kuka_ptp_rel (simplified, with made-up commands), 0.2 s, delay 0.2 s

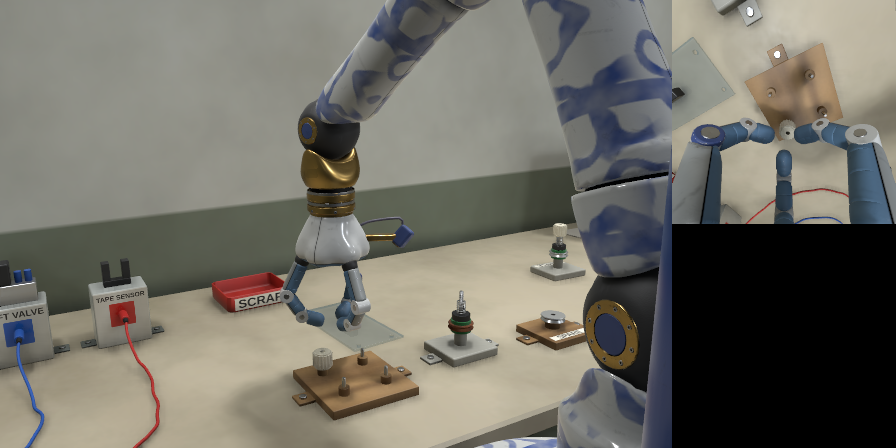R joints 8 19 21 114 -9 48 -108, 460 67 78, 1 0 -100, -58 81 -1, 25, tips 0 -20 132, 18 10 132, -18 10 132. Torso joints 499. Base. Camera -187 387 379, 87 -44 -23, -45 -89 -3

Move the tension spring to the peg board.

PTP_REL {A1 5.93, A2 -1.53, A3 -1.14, A4 -0.22, A5 1.31, A6 1.81, A7 -11.23}
GRIP(18.3)
